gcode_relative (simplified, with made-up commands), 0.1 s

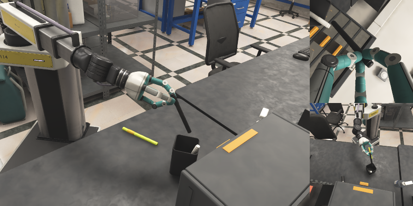R 482 718 282, 15 95 -26, -6 27 96, 4, tips 0 -7 144, 11 3 145, -11 3 145. Camera 1168 707 746, -82 -5 -58, -10 99 6

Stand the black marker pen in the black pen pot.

G91 G1 X0.0 Y0.0 Z0.0 A0.0 B0.0 C0.0 S7.7
